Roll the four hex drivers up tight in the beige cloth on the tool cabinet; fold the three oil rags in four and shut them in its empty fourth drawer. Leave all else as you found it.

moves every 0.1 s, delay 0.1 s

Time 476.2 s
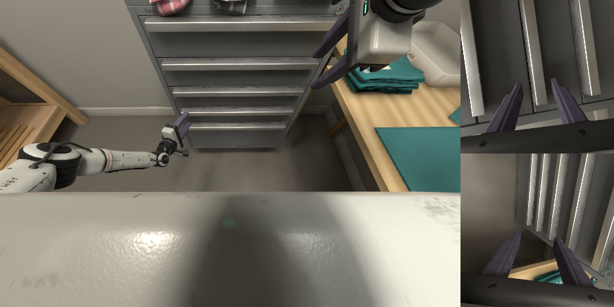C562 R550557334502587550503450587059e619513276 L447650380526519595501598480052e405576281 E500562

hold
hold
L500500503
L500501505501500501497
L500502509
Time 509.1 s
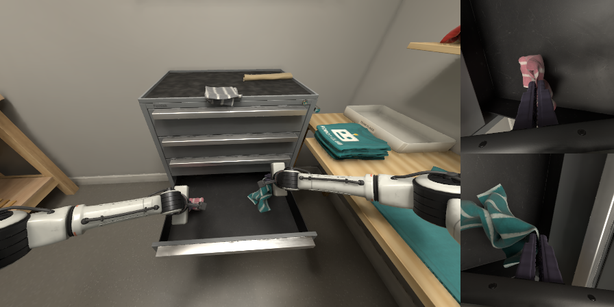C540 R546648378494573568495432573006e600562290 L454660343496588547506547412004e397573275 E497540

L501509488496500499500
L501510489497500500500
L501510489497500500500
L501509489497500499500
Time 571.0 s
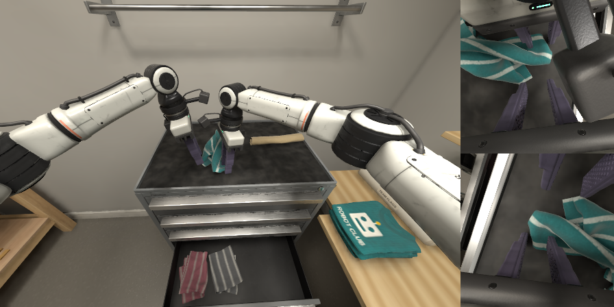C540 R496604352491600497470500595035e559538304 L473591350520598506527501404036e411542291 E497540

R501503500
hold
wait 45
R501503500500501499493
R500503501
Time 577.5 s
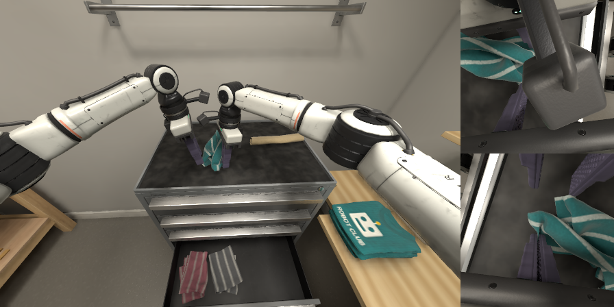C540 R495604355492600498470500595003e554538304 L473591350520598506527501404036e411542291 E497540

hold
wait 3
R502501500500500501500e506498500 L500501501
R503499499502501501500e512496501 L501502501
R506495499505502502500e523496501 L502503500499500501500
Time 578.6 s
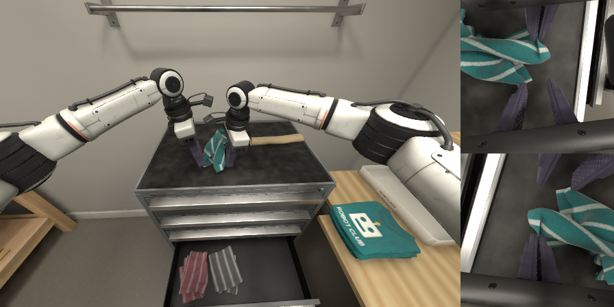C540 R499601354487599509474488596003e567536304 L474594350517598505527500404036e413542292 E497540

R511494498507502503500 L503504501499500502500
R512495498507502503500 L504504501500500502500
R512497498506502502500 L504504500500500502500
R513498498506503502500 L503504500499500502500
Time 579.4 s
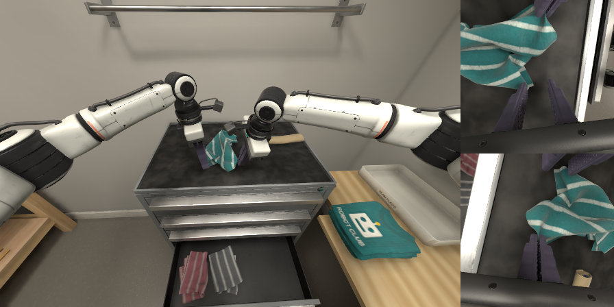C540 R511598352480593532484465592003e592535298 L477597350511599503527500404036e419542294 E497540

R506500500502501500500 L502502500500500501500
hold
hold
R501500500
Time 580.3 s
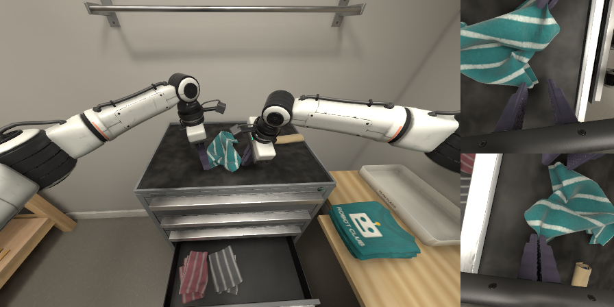C540 R513598352480592534484463591003e594535297 L478598350510599503527501404036e420543294 E497540

L505501497499497501500
L509502495499494501500
L511504494499491502500
L511505493499490502500
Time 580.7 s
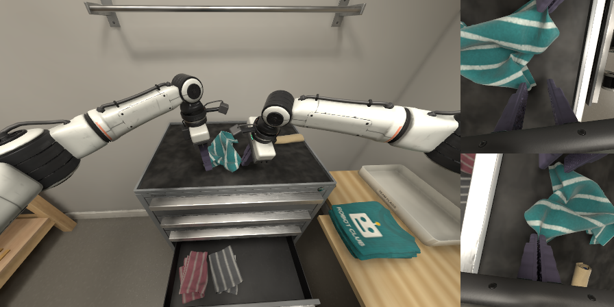C540 R513598352480592534484463591003e594535297 L480598349509600503532500405036e421543295 E497540

L509505494499490502500
L505506496499492502500
L503507497499494501500
L502508498
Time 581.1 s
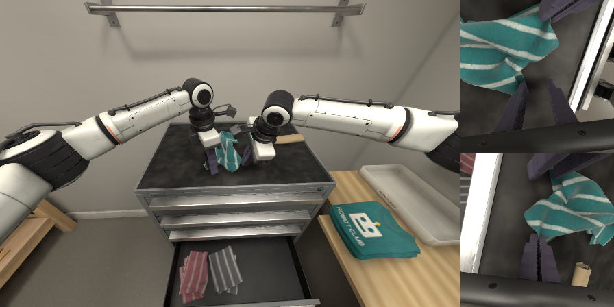C540 R513598352480592534484463591003e594535297 L484601346505600502546500411036e425544295 E497540

L501508499500499500500
L500506499
L500504500
L499503501
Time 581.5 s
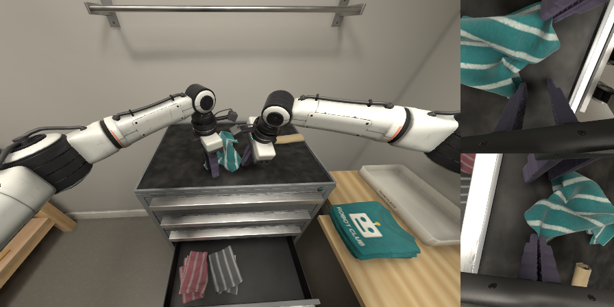C540 R513598352480592534484463591003e594535297 L484604346505600502548500412036e425545295 E497540

L499501503
L498500504
L497500505
L496500507
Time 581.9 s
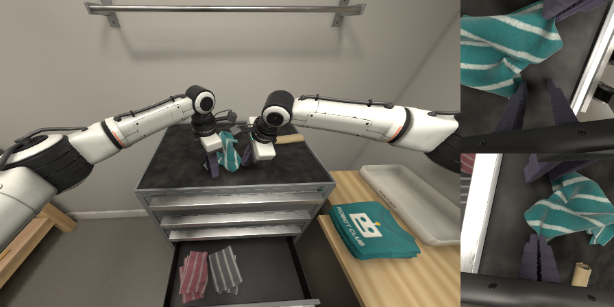C540 R513598352480592534484463591003e594535297 L483604347505600502548500412036e425546295 E497540

L496500508
L495500509
L495500510
L496500508
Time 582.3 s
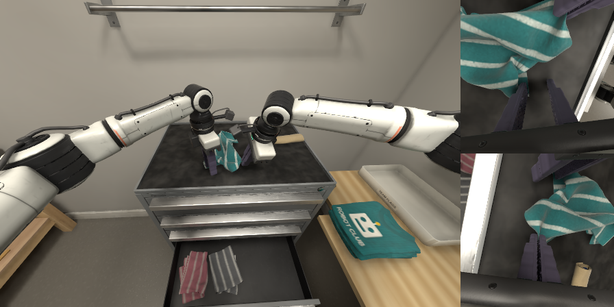C540 R513598352480592534484463591003e594535297 L481605351505600502548500412036e426545296 E497540

L498500505
hold
hold
hold
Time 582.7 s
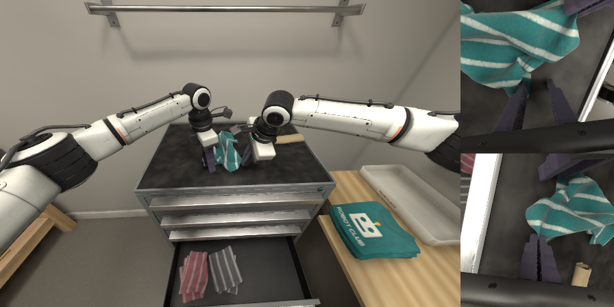C540 R513598352480592534484463591003e594535297 L481604352505600502548500412036e427545296 E497540

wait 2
L500501500
L500503500
L500503500
L500502500
L500502500
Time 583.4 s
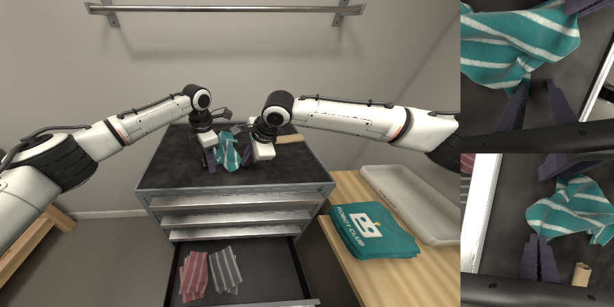C540 R513598352480592534484463591003e594535297 L481605352505600502548500412036e427545296 E497540

L500502499
L500502497
L501502493500500500500
L502502490
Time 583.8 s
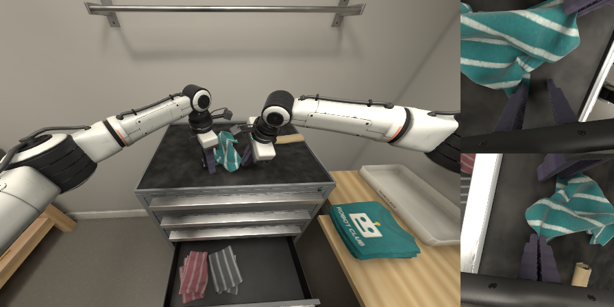C540 R513598352480592534484463591003e594535297 L481605351504600503548500412036e426546295 E497540

L502502489
L502502489
L502502489
L502502489
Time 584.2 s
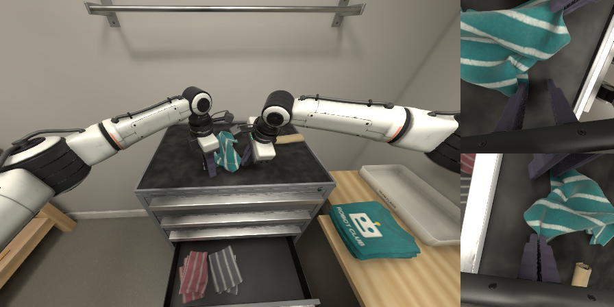C540 R513598352480592534484463591003e594535297 L482605347504600503548501412036e423547295 E497540

L502502489
L502502489
L502502489
L502502489
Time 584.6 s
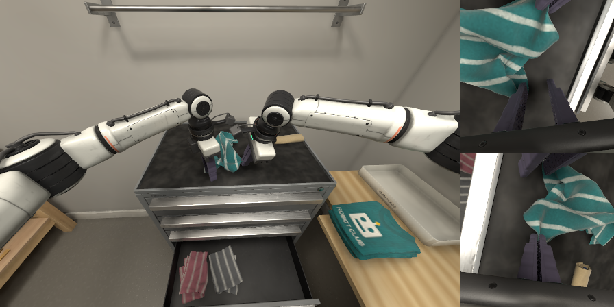C540 R513598352480592534484463591003e594535297 L482605343504600503548501412036e421547294 E497540

L502502492
L501502495e499499500
L501501497e499497500
L500499498
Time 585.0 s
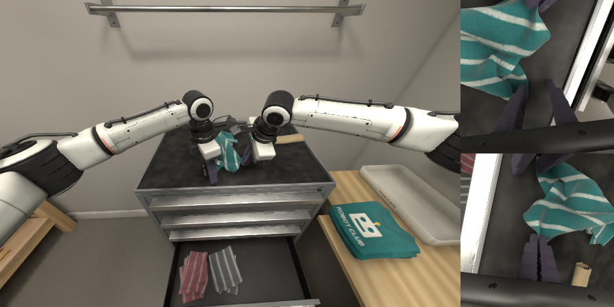C540 R513598352480592534484463591003e594535297 L483605340504600503548501412036e420547294 E497540

L499497500
L499495501
L499496502
L499498503
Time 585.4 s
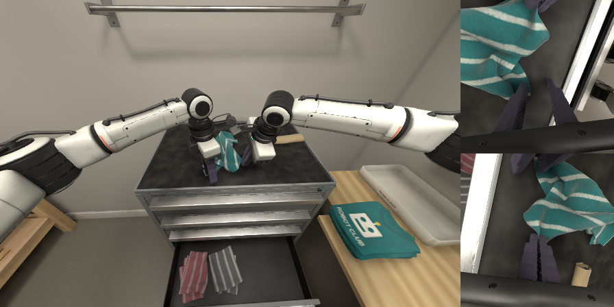C540 R513598352480592534484463591003e594535297 L483604341505600503548500412036e420546294 E497540

L498500505
L497500505
L497500506
L496500507
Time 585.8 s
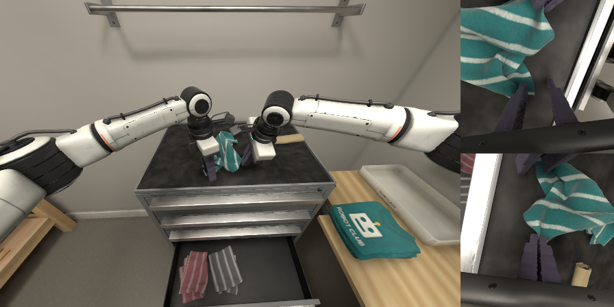C540 R513598352480592534484463591003e594535297 L482604343505600502548500412036e421546294 E497540

L497500505
L499500503
L500500502
hold
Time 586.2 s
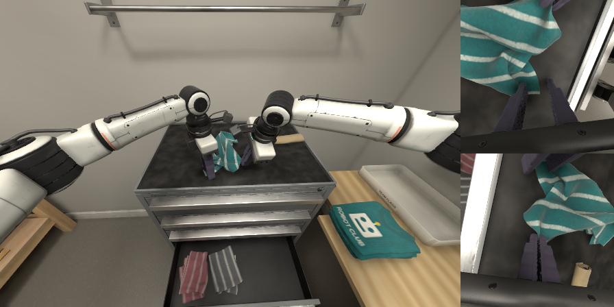C540 R513598352480592534484463591003e594535297 L481604345505600502548500412036e421546294 E497540

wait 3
L500501500
L500503500
L499505500
L499504500
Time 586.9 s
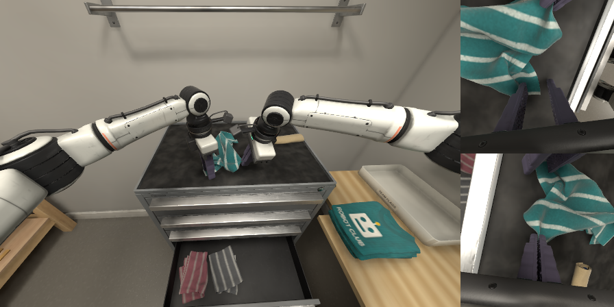C540 R513598352480592534484463591003e594535297 L481605345505600503548500412036e421546294 E497540

L500502500
hold
L500501500500500500495
hold
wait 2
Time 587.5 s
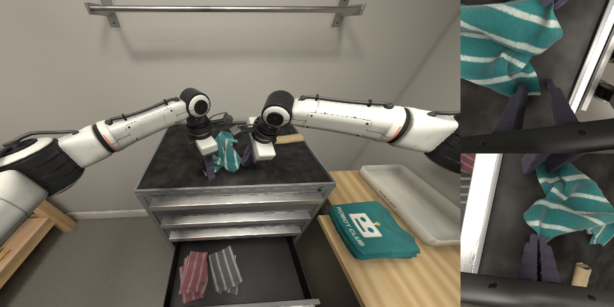C540 R513598352480592534484463591003e594535297 L481605345504600503548500412036e421547294 E497540

L500501500500500500495
L500501501
L499501502500500500495
L499501502
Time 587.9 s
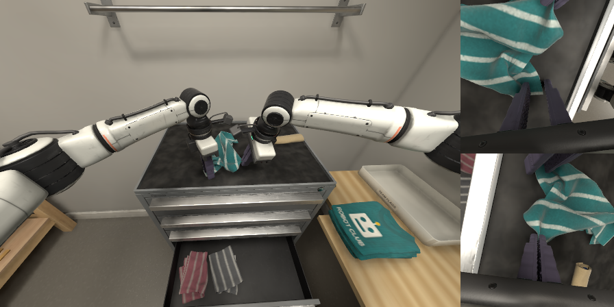C540 R513598352480592534484463591003e594535297 L481605345504600503548501412021e421547294 E497540

L499501502500500500493
L499501503
L499501503499500500496
L499501503
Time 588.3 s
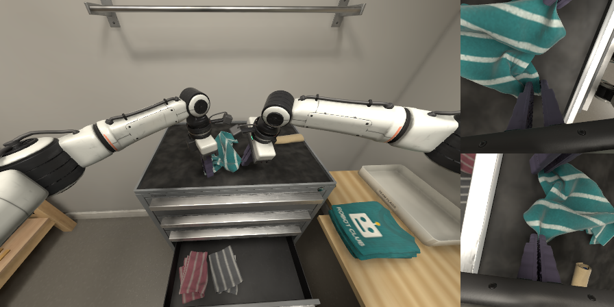C540 R513598352480592534484463591003e594535297 L480605346504600503548501412010e422546294 E497540

L499501502500500500497
L498501502
L498501503500500500497
L498501503
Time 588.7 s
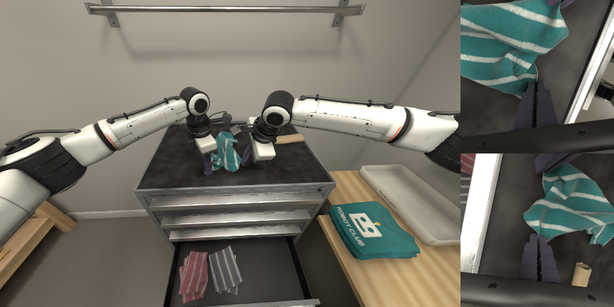C540 R513598352480592534484463591003e594535297 L480605347504600502548500412002e422546295 E497540

L499501503
hold
hold
L499501501500500500504
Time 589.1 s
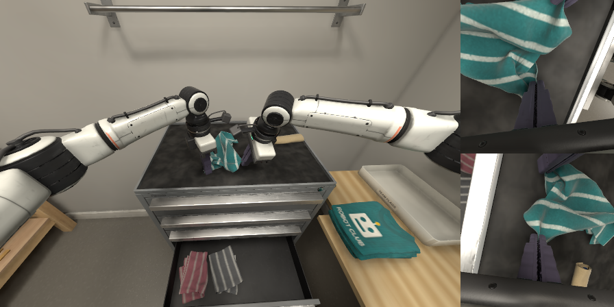C540 R513598352480592534484463591003e594535297 L479605348504600502547500412002e422546295 E497540

hold
L500501500
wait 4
R502498500500501500500 L499500500502501500500
R505495500500503499500 L497497500503503500500
R508489499500505498500 L494493499505506502500
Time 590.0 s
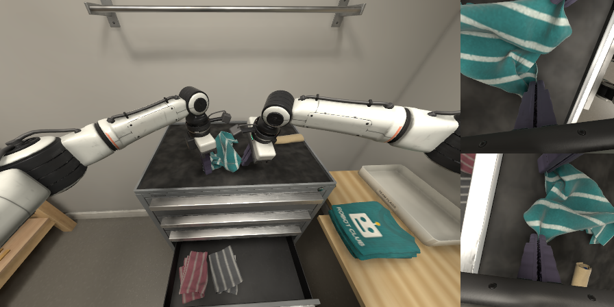C540 R513597352481592534485463592003e594534297 L479605347504600504546502411002e421546294 E497540

R509484499501506498500 L493488499507509503500
R509482499501505498500 L492485499508510503500
R507481500501503498500e501488498 L492484500508509503500
R505480500501502499500e502486497 L492484501508509503500
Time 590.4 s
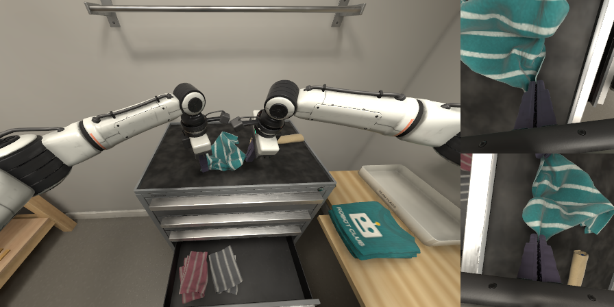C540 R517590352486592537491462592003e595530296 L476600347501599514534513407002e415543293 E497540

R504481499501502499500 L492483500507509503500
R504480500501502499500 L492481500506507502500
R503479500501502499500 L492480501505505501500
R503480500501502499500 L492478501505505501500e489488495
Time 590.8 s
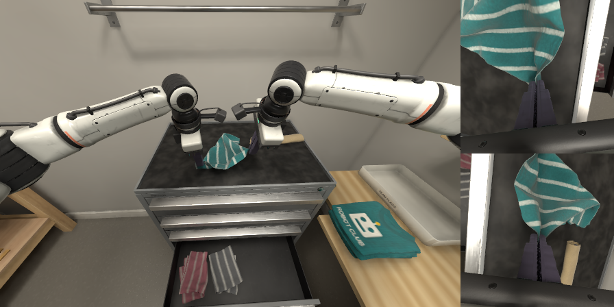C540 R519581352489592539493461592003e595525295 L472592347500597525523524406002e409540290 E497540

R503480500501502499500 L492477501505506501500e490485495
R502480500 L493476501505505501500e489488494
R501479500501501499500 L493476501505505501500
R500478501 L495474502505505501500
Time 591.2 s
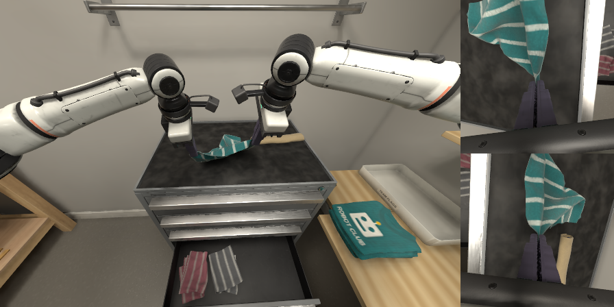C540 R520572352490591540495460591003e594520294 L469581348501595532515532406002e405534288 E497540

R501480500502500500500 L496475502505505501500
R501480501 L497476501504504501500
R501480501e499488497 L499476501503502501500
R500480501501501500500 L499477500502501501500
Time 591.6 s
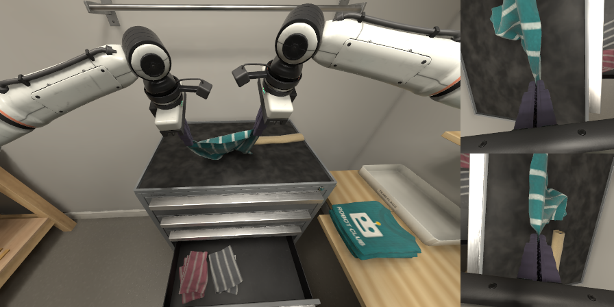C540 R520564352491590542495458590003e594518294 L467571348502592538508538408002e403530287 E497540

R501480500502501499500 L499477500502501500500
R501479500502500499500 L499476501502500500500
R500479501 L499475501503500500500
R500480501501500500500 L500476500503501500500
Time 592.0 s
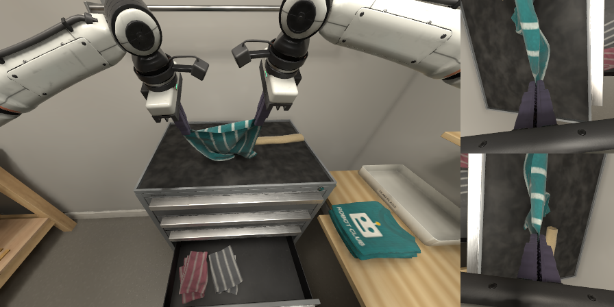C540 R520554352492590544495456590003e592512293 L467560349502591541507541409002e404525286 E497540

R501480500502501500500 L499476500502501500500
R501479500 L500476500502501500500
R501480501502500500500 L500476501503501501500
R500480501 L499477501
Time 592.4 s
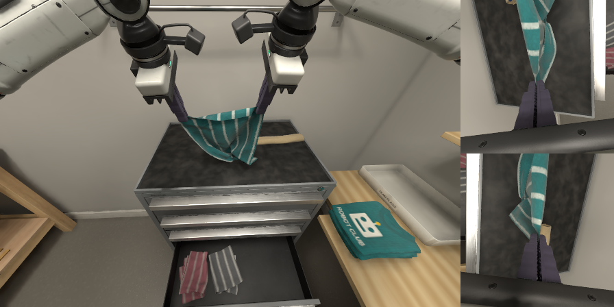C540 R521545352492589545495454589003e591509292 L467549349503589545506545411002e405520286 E497540

R500480500502500500500 L500476500502500500500
R500480499 L500476499503500500500
R500480497502500500500e497488495 L499476499e502486496
R500480496502500500500 L500477498502501500500e501485495
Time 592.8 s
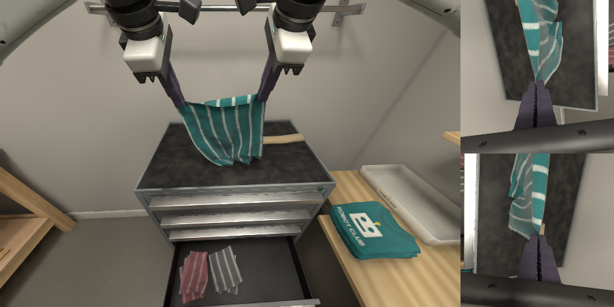C540 R521536352492588547495452588003e589505290 L467538348502588548505548412002e407514285 E497540

R501480496502500500500 L500477496503500500500e501483494
R501480495502500500500 L500477495503500501500e500480491
R500480494502500500500 L500477494502500500500e501482492
R500480494502501500500 L501476493502500500500e502486494
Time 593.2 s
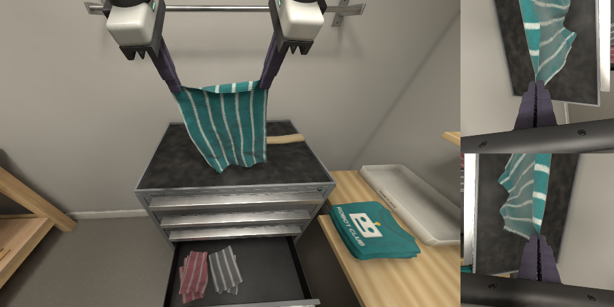C540 R521528350491586550495450586003e589502289 L466530347502586551505550414002e407509282 E497540

R500481494502501500500 L500478493502500500500e502485493
R500486495 L500484494502500500500e500486492
R500492497501500500500 L500490496e499490493
R500497499 Le500494496
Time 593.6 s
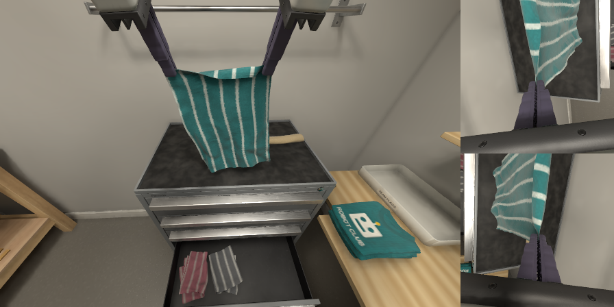C540 R521521348492585552496448585003e588498287 L467521344502585553505553415002e408502279 E497540

hold
hold
hold
hold
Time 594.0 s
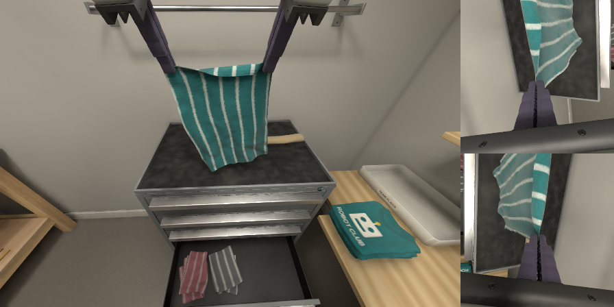C540 R521520347492585552496447585003e588498286 L467519344502585553505553415002e408501278 E497540

hold
hold
hold
hold
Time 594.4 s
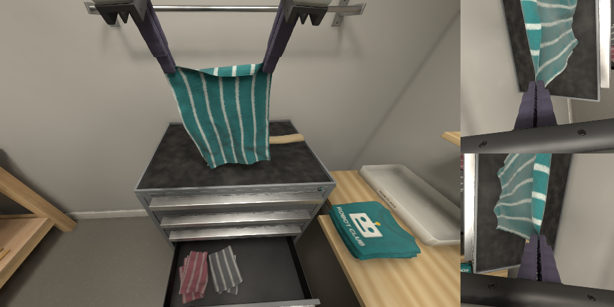C540 R521520347492585552496447585003e588498286 L467519344502585553505553415002e408501278 E497540

hold
hold
hold
hold
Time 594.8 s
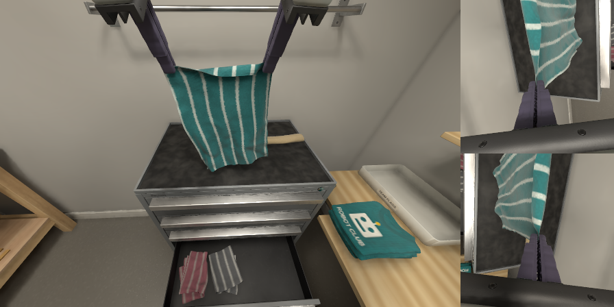C540 R521520347492585552496447585003e588498286 L467519344502585553505553415002e408501278 E497540

hold
hold
hold
hold
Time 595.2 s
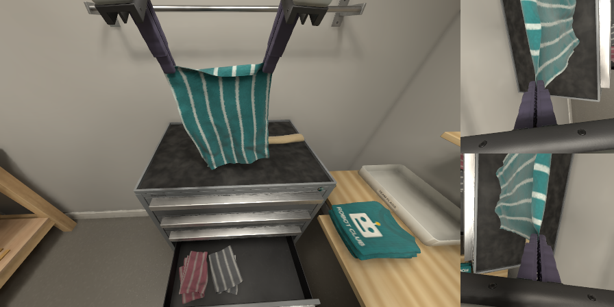C540 R521520347492585552496447585003e588498286 L467519344502585553505553415002e408501278 E497540

hold
hold
hold
hold
